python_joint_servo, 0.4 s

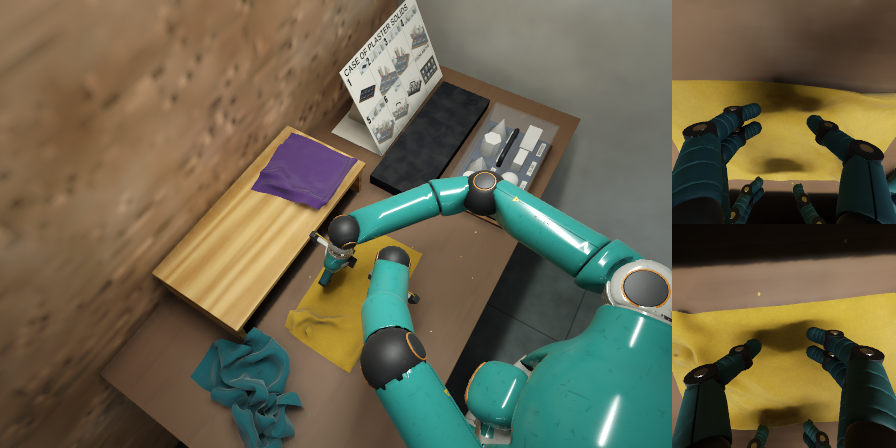R joints 85 38 -79 70 -99 72 -40, 589 -122 48, 15 2 -99, 1 -100 -1, 50, tips 0 -34 145, 12 33 147, -12 33 146. L joints 120 4 -122 69 -54 48 162, 450 -119 46, 8 -1 -100, 0 100 -1, 50, tips 0 34 146, 12 -33 146, -12 -33 147. Torso joints 478. Base. Camera 278 268 1121, 31 -41 -86, -83 -55 -4
right.servo_j([1.492, 0.664, -1.386, 1.216, -1.731, 1.249, -0.692])
right.gripper.move(0.050)
right.move_thumb(0.000, -0.034, 0.145)
right.move_index(0.012, 0.033, 0.147)
right.move_middle(-0.012, 0.033, 0.146)
left.servo_j([2.090, 0.066, -2.131, 1.207, -0.941, 0.836, 2.825])
left.gripper.move(0.050)
left.move_thumb(0.000, 0.034, 0.146)
left.move_index(0.012, -0.033, 0.146)
left.move_middle(-0.012, -0.033, 0.147)
torso.move(0.478)
base.move(0.000, 0.000, 0.000)

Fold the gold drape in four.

right.servo_j([1.479, 0.646, -1.390, 1.184, -1.730, 1.239, -0.708])
right.move_index(0.012, 0.034, 0.146)
left.servo_j([2.071, 0.049, -2.141, 1.191, -0.948, 0.824, 2.828])
left.gripper.move(0.051)
left.move_thumb(0.000, 0.035, 0.146)
